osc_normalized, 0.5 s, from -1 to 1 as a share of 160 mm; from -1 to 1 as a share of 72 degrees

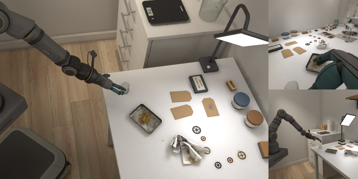R 438 -364 127, 67 -19 -72, -27 -96 0, 81, tips 12 -11 103, 18 88 105, 3 90 105. Camera -162 -711 1147, 51 22 -83, 53 -84 10

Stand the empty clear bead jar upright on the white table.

done
